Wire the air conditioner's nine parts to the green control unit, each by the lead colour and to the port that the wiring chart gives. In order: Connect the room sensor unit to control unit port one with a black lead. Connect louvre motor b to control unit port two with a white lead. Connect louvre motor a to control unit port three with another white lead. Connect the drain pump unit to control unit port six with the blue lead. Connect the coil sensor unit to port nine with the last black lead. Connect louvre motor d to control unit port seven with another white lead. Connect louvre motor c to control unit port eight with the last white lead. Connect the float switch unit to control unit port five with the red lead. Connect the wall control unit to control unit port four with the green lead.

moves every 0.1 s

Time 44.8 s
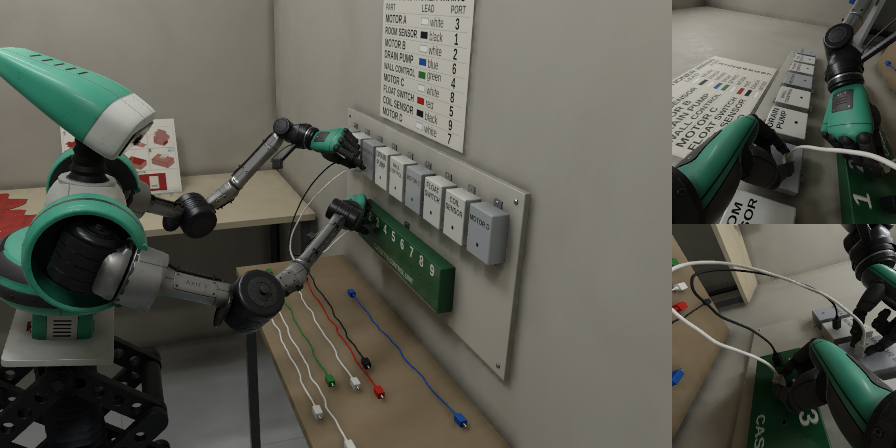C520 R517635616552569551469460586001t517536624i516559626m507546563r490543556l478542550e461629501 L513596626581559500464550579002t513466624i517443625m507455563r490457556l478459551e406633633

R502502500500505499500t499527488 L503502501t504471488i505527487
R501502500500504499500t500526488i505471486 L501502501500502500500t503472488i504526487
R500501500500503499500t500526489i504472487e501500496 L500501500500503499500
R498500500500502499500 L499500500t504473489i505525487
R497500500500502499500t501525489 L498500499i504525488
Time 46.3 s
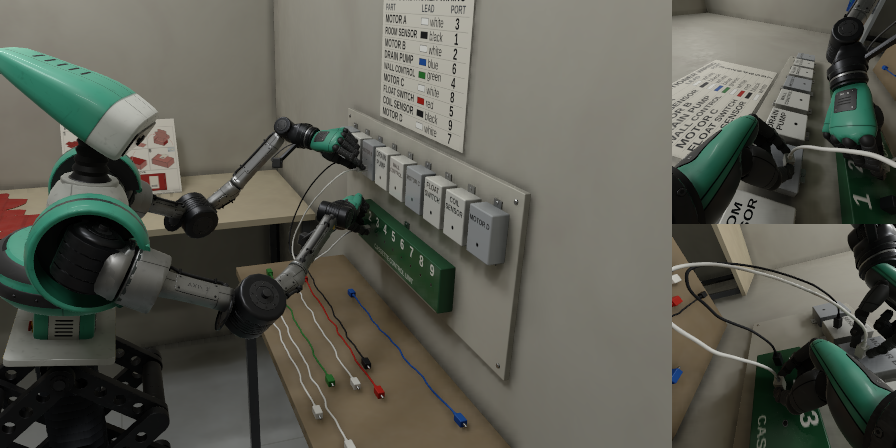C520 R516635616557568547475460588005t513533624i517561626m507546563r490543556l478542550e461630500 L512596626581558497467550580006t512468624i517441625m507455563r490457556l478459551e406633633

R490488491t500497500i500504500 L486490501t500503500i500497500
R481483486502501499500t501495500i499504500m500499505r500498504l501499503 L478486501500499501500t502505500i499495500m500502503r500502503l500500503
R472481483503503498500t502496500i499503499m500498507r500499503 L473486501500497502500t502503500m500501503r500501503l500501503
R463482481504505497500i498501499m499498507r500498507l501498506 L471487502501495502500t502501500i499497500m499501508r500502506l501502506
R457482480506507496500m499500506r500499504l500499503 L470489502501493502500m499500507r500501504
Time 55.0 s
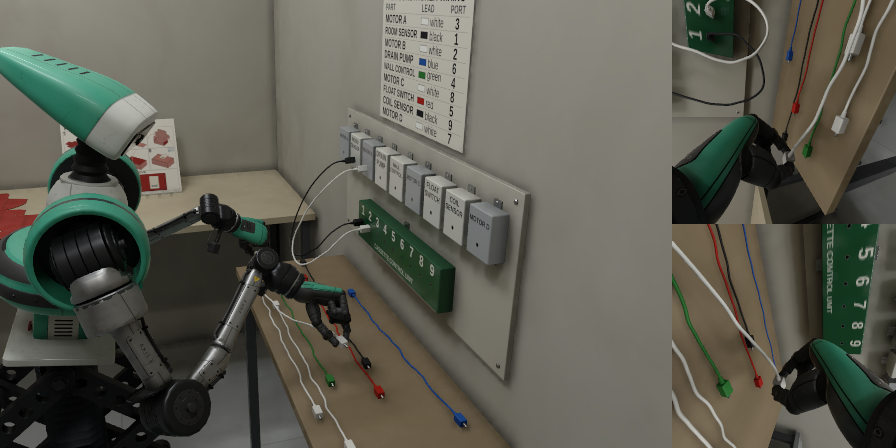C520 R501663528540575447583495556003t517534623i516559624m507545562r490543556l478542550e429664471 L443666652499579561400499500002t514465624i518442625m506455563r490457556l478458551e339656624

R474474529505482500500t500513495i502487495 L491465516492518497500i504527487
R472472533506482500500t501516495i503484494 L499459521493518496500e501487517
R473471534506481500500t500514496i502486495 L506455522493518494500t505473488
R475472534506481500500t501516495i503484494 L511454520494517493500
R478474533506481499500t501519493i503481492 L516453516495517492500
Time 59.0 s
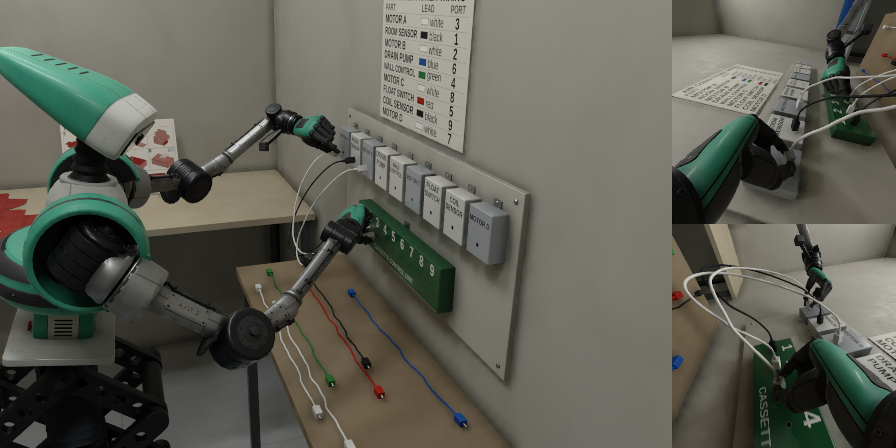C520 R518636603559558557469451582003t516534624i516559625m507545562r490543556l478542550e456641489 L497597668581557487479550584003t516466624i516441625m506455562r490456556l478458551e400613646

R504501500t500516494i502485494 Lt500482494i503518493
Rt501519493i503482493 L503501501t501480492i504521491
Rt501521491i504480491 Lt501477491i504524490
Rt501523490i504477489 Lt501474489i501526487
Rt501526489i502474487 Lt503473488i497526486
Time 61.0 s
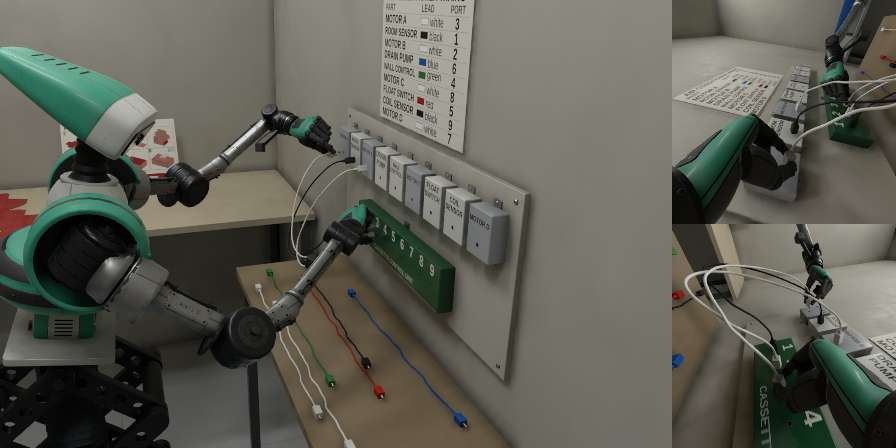C520 R519636604558557558468451581000t517536623i516557624m507545562r490543556l478542550e457640489 L494597668581557487479550584003t518466624i516442625m506455562r490456556l478458551e398615647

L506498501499506505500
Rt500524490i505475487 L505498500t500486496i502512496
L503499500t500487496
L503500501
L504500502
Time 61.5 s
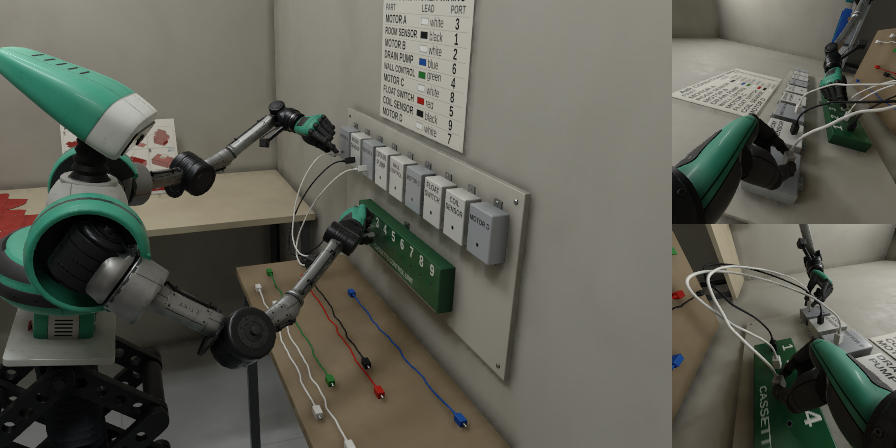C520 R519636604558557558467451581001t517535623i516557624m507545562r490543556l478542550e457640489 L496596668577560481482550585003t517466624i516441625m506455562r490456556l478458551e403608646

L504501501
L504500501i502513496
L504500501t500488496i502512496
L504501501t500485495i502515494
L503501501500499499500t500482494i503518493
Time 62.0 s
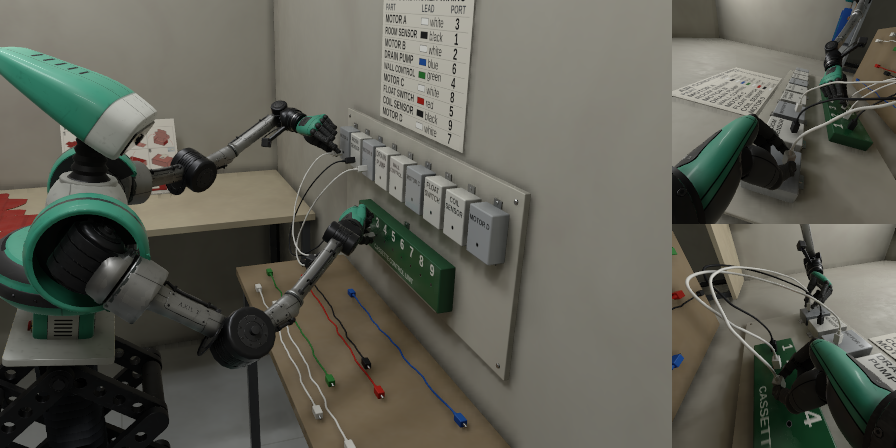C520 R519636604558557558467451581002t516534624i516558625m507545562r490543556l478542550e457640489 L497597668577560481482550585003t517466624i516441625m506455562r490456556l478458551e404605645

Lt501479492i504521491
Lt501477491i505523490
L502501501500500500500t501474489i505526488
Lt501473488i505527487
Rt500526489
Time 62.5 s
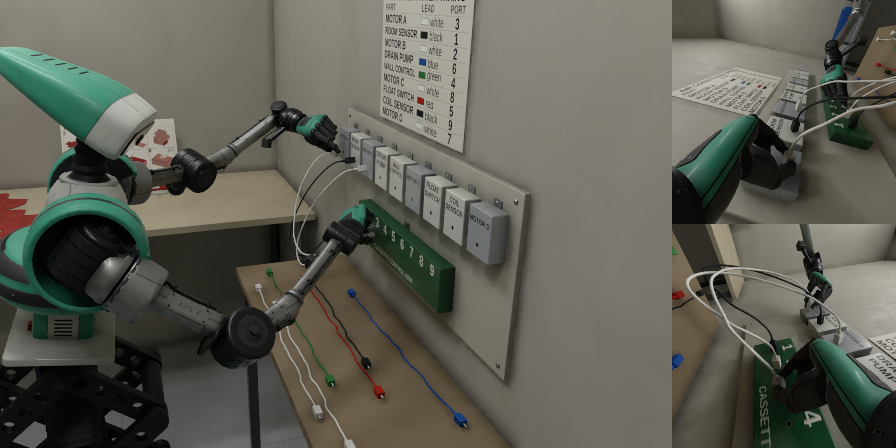C520 R519636603558557558467451581002t516534624i516558625m507545562r490543556l478542550e457640489 L497596668578560481482550585002t517465624i516442625m506455562r490456556l478458551e404606645

Rt500529487i505471484 Lt501471487i506530485
R504500500499498503500t501531485i506469482 L504501501t501469485i506532483
R506500499498495506500 L505502501500499499500t501468484i506533482
R507499499499495504500t502532485 L506502501
R507501500500496501500 L506503502501499499500
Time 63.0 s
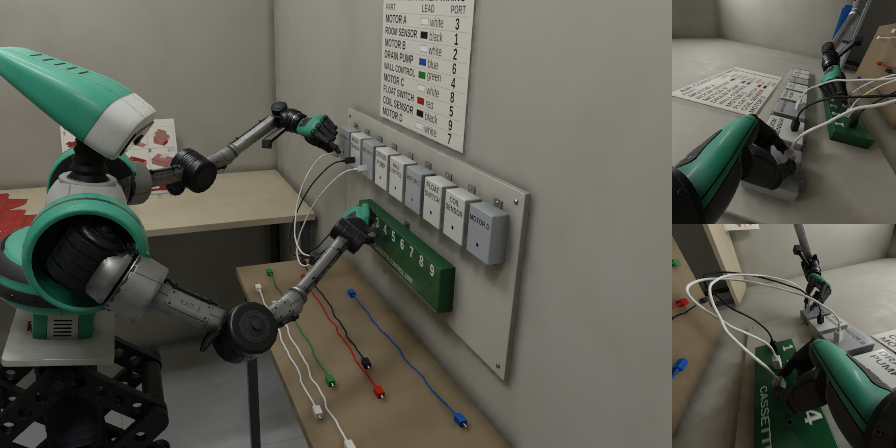C520 R519636603553561559466451580002t515534624i517557624m507545562r490543556l478542550e458638490 L498597669578559482482550585001t517465623i516441625m506455562r490456556l478458551e404606645

R507502500 L507503502501500499500
R508502501500498499500 L507503503500500499500t501469485
R509503501501498499500 L508503503500500499500
R510503501501498499500 L508504503500501499500
R510503501501498499500 L509505504500501499500
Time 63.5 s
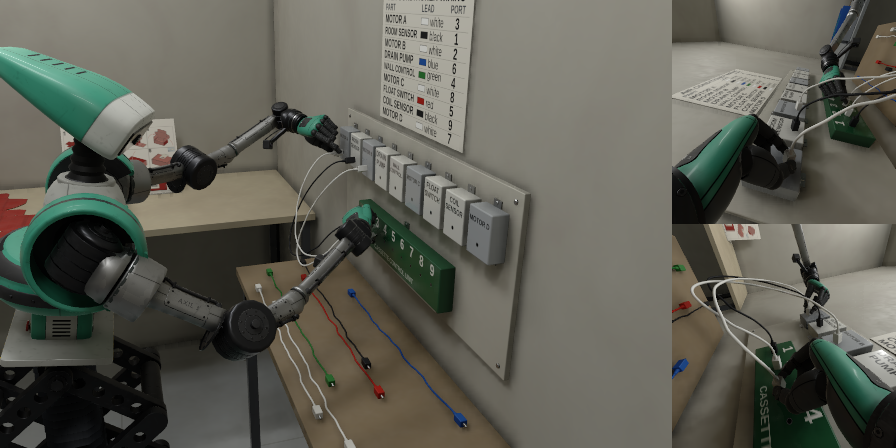C520 R520636603550560563461451578002t515534624i517557624m507545562r490543556l478542550e458638492 L498597669579558481484549586001t518464623i516441625m506455562r490456556l478458551e406603644

R511503501500498499500 L509505504500501499500
R511503502500501500500 L510505503500499500500
R511502503500504501500t503533484i505471484 L508503502500497502500
hold
L508504502
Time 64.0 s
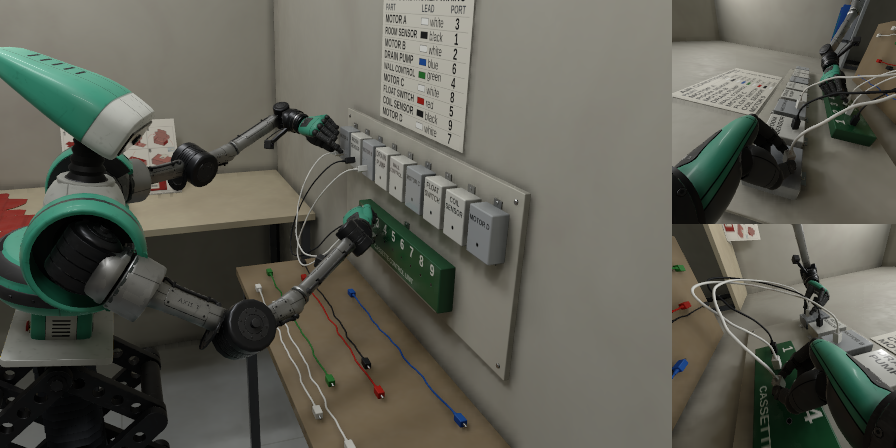C520 R520636603550560563462450578002t517534624i517557624m507545562r490543556l478542550e458638492 L499597669579558482483549585001t518464623i517441625m506455562r490456556l478458551e406602644

Lt499469485
R511503502
hold
hold
R511503501499501501500
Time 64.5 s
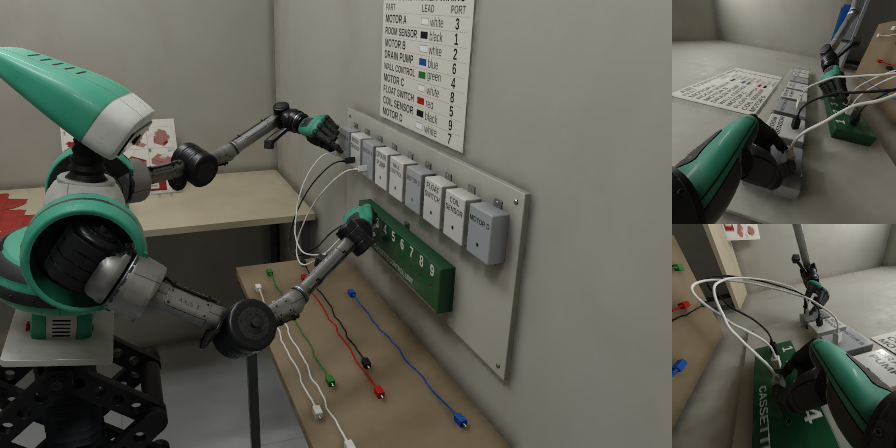C520 R520636603550560563462450578002t518535623i517558624m507545562r490543556l478542550e458638492 L499597669579558482483549585001t517464623i517441625m506455562r490456556l478458551e406602644

R512501503497504506500 L507504501
R512499504495506510500 L506503501499499501500
R512500502496503508500 L505502500499499502500
R510502501499499504500 L504501500
R508503500500501500500
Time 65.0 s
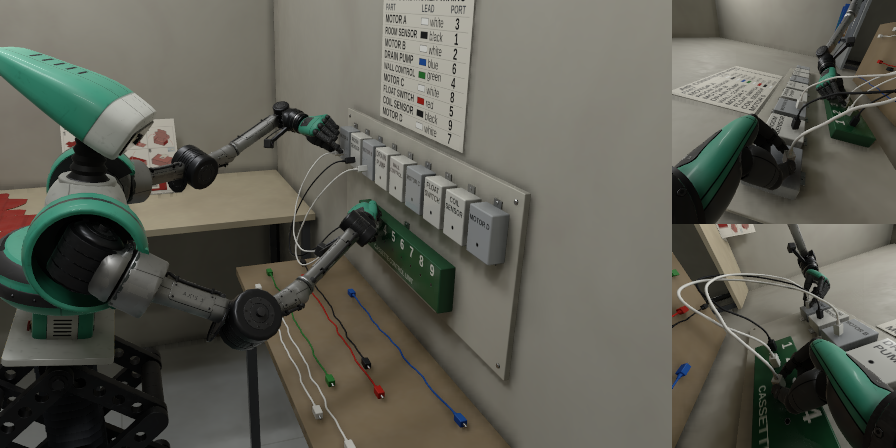C520 R521635604545568558469451581002t518535623i517558624m507545562r490543556l478542550e460634494 L499597669578559482482550585001t517464623i516441625m506455562r490456556l478458551e406603644

R507503501500505498500
R507503501500505499500
R508502500499503502500
hold
hold
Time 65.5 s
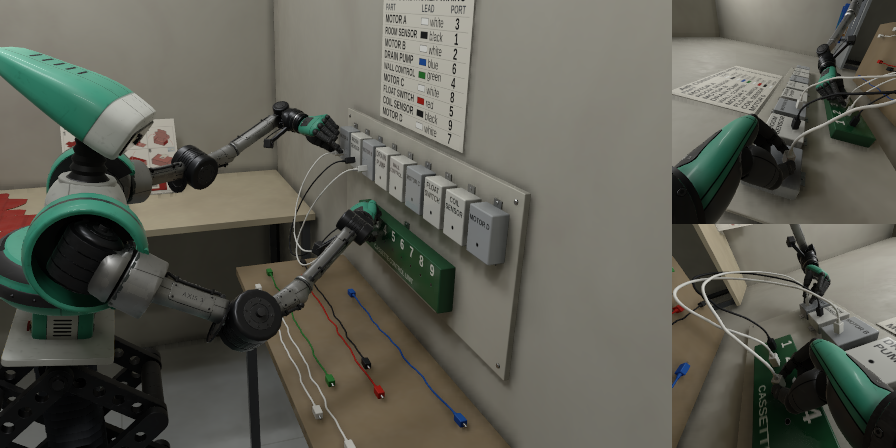C520 R521635604547568556473451583002t518535623i517558624m507545562r490543556l478542550e460634493 L499597669578559482482550585001t517465623i516441625m506455562r490456556l478458551e406603644

hold
R507502500t501529486i505472485 Lt499471486i506531483
R505501501500502499500t501528488i505473487 Lt498473488i505530485
R504501500501503498500t500526488i504475487 Lt498474489i505529486
R502501500502503496500t500526489i504476489 L504501500t498475489i505528486
R501502500502502495500t500525489 L503501500500500500500i504527487
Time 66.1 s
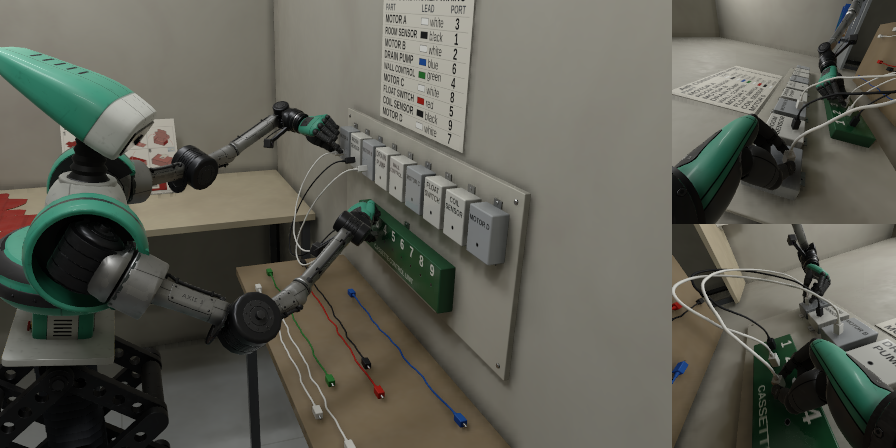C520 R521635604550566556473451583002t518534624i517558624m507545562r490543556l478542550e460635492 L499597669578560482482550585002t516465624i516442625m506455562r490456556l478458551e406604644

R499501500501501495500i503477489 L501500499500501500500t498476490
R498501500501501497500t500524490 L500499499
R497500500t500521492i502479491 L499499498500501500500
Rt500517494i501483493 L498499498i503526488
Rt500520492i499480491 L499499498
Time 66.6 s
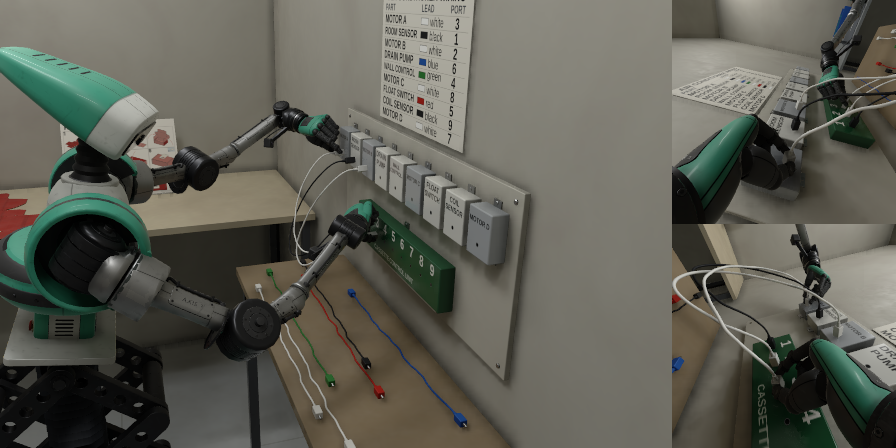C520 R521635604554563556472451583002t517534624i523558625m507545562r490543556l478542550e459637490 L499597669578560481482550585002t516466624i517442625m506455562r490456556l478458551e405604645

Rt502523491i498478490
Rt504524490i504477489
Rt504517494i503484494
Rt502510497i501491497
R499498498t502510497
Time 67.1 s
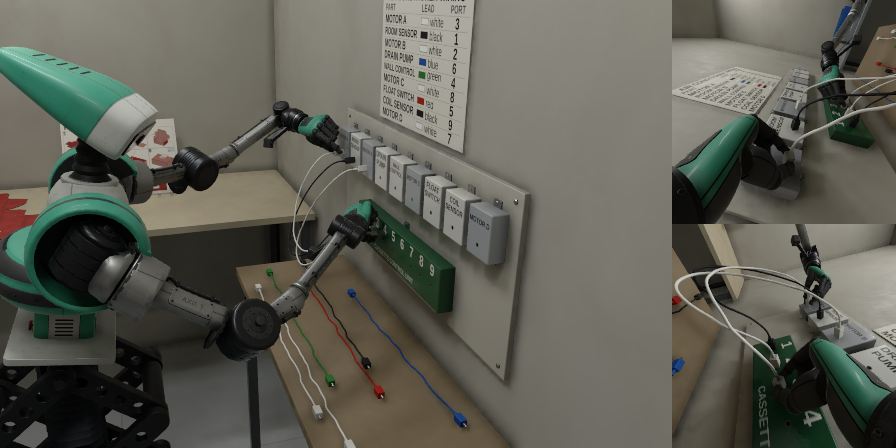C520 R520635604554563556472451583003t516534624i516559625m507545562r490543556l478542550e459637491 L499597669578560481482550585002t515466624i517442625m506455562r490456556l478458551e405604645

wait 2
Rt502513496i502488496 Lt501476490
Rt502510497i501491497
Rt503512496i502489496
Rt502510497i501491497
R498498498
hold
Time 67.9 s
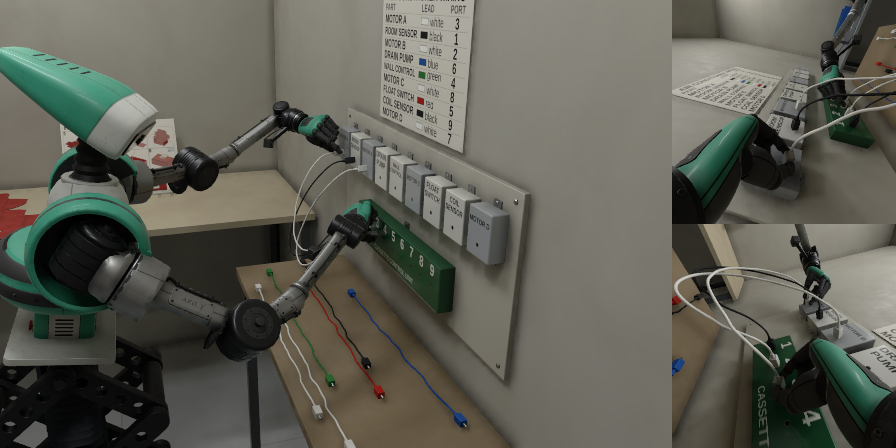C520 R520635604554563556472451583003t516534624i516559625m507545562r490543556l478542550e459637490 L499597669578560481482550585002t515465624i517442625m506455562r490456556l478458551e405604645

Rt503512496i502489496
R498499499t503514495i502487495
Rt503517494i503484494
Rt503519493i503482492
Rt502510497i502491497 Lt500488496i501513495
R499499499t500499500i500501500 L500499499t501500500i500501500
Rt500499500 Lt500501500i500499500
R500499499t500498500i499501500 L500500500t500501500i501498500
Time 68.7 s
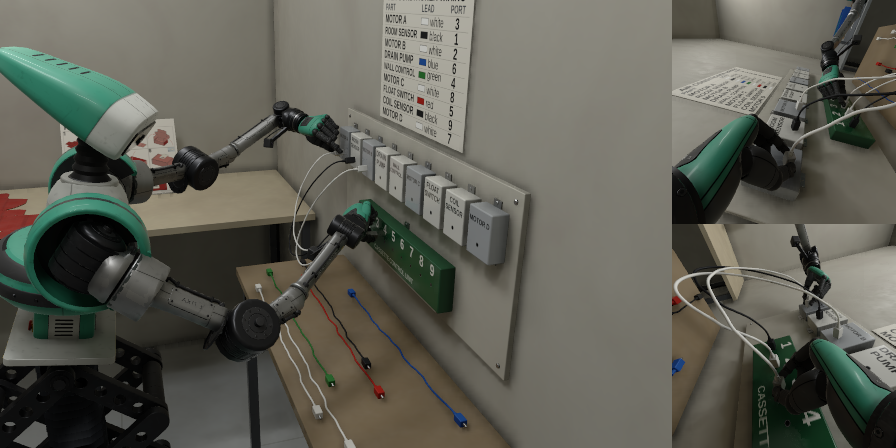C520 R520635604554563556472451582005t516532624i516560625m507545562r490543556l478542550e459637490 L499596669578560481483550585005t515468624i517441626m506455562r490456556l478458551e405604645

R497496497t500498500i499502500 L496497501t499501500i500498500
R492490491t500498500i500502500 L488491502t500502500i500498500
R483485484i500502500 L477488501502498500500t500504500i499496500m500501504r500502504l500501503
R475483480t500498500i500502500m500499505r500498504l501498502e499505474 L468489496504496500500t500503500i499496500m500502507r500501504
R468483478501501500500i500502500m500499504r500499504l501498505e496508471 L461493488506495500500i499497500m500502508r500501504l501502506e459538515
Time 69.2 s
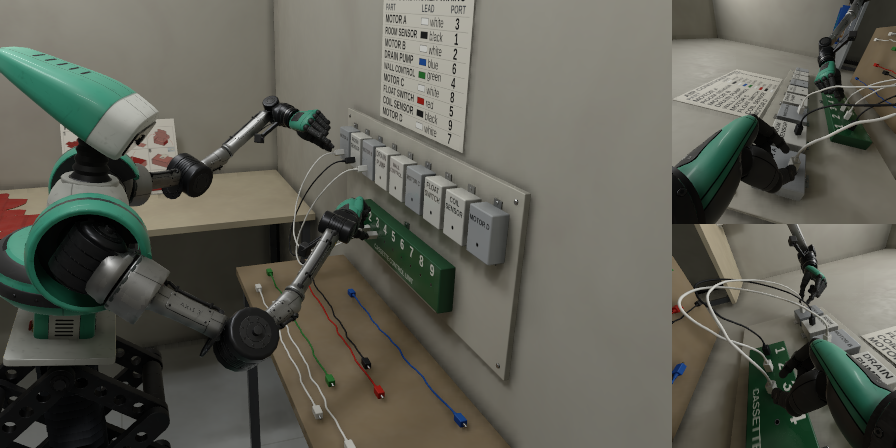C520 R514629598554563556472451582009t516530624i515563625m507545563r490543556l478541551e459638483 L491593669578560485480547586010t515471624i516436626m506456566r490458559l478459553e398611648

R463485476502502500500i500502500m500499508r500498507l500499504 L457497481508494500500i499499500m500500503r500503504
R461486475502502500500m500500505r500500504l500499506 L454500476509493500500m500500502r500502504l500500503
R459487474502502501500r500500503 L452502473510492500500m500500502r500502503l500500502
R459488473502503501500m499500502r500500502l501500504 L452506470510492501500m500501503r500500502l500500502
R463493471501504501500m499500502r500500502 L455512468509492502500m500500502r500500502
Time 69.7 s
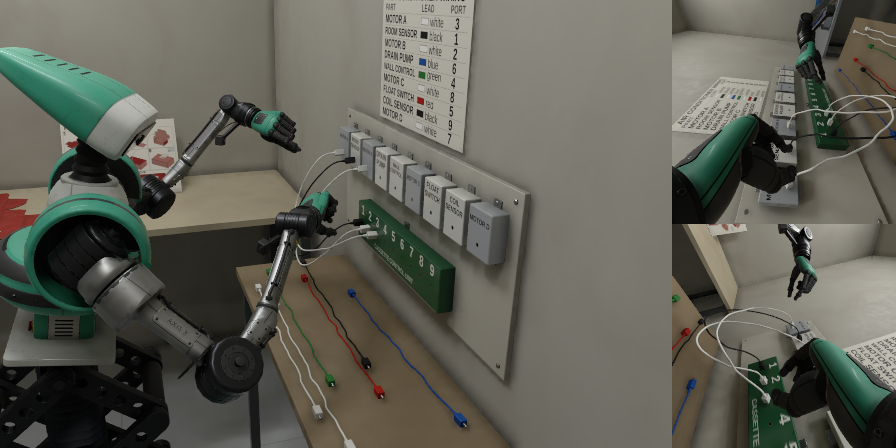C520 R494622585556561556476448582011t516529624i516565625m507544571r490541563l478539559e453645469 L467593657579561507467532589011t515472624i516434626m506458571r490460564l478461558e370627652

R471498470500506501500m500500502 L460519467508493505500m500500502
R480503470499508501500m500500502r500499501 L466526467506495508500m500499502r500500502
R488508470499509501500m500500502r500499501 L473532468503496510500
R496512471498510501500 L478537469501497511500
R502515472498512502500r500500501 L482540469500498512500
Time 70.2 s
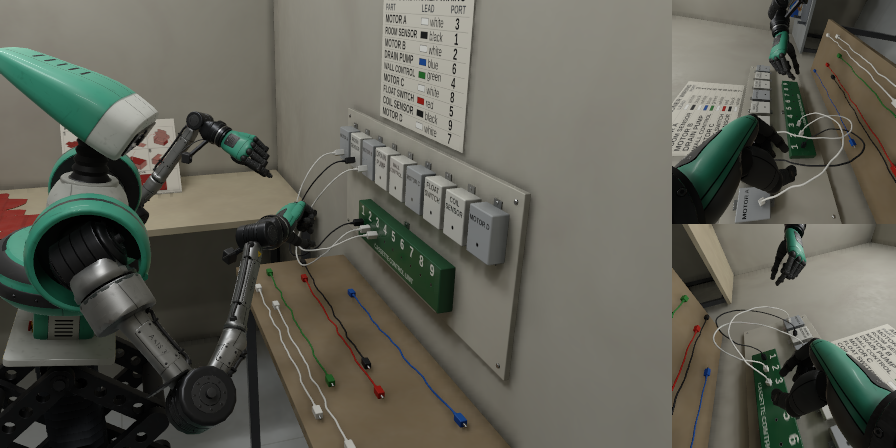C520 R484625569563562547488448585010t516529624i516565625m506543574r490540565l479539560e443651457 L450608640569569521455518588011t515472624i516434626m506457574r490460566l478461559e354639646

R506518473497512502500 L487542469500499514500
R510520473497513502500 L490543470499500514500
R514521474497513501500 L493544471497500514500
R516522475496513501500 L495545472496500514500
R518523475496513502500 L498546472496500515500
